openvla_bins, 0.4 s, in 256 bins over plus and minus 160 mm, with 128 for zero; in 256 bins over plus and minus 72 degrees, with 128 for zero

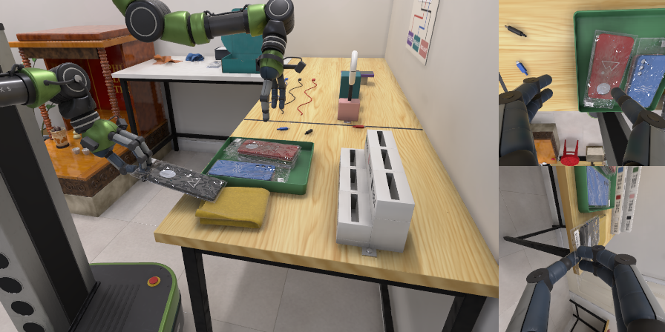R -233 -1 723, 84 54 5, 49 -70 -52, 0, tips 0 -10 145, 12 2 139, -12 2 139. L 62 -154 875, 4 88 47, -36 45 -81, 87, tips 0 53 145, 12 -52 147, -12 -52 147. Base. Camera 1203, -4 -88 -47

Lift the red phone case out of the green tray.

137 91 103 117 106 106 1 128 128 128 128 128 128 128 128 128 128 128 128 128 128 128 177 128 128 128 128 128 128 128 128 128 128 128 128
